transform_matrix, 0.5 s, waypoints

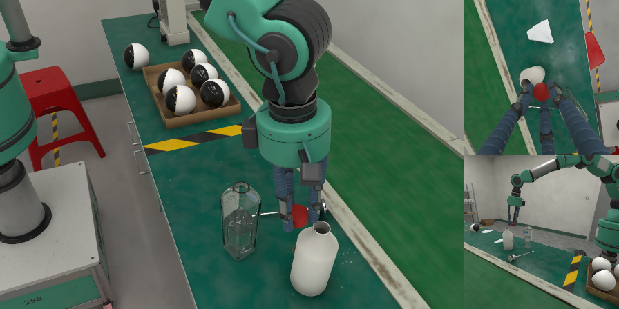R 769 632 201, 12 10 -99, 46 -89 -4, 35. Camera 1111 380 689, -70 28 -66, 36 93 1
matrix: 0.879 0.463 0.115 0.769 0.453 -0.886 0.103 0.632 0.150 -0.038 -0.988 0.201; gripper: 0.035

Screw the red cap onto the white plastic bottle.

matrix: 0.872 0.465 0.154 0.786 0.447 -0.884 0.134 0.669 0.198 -0.048 -0.979 0.187; gripper: 0.000
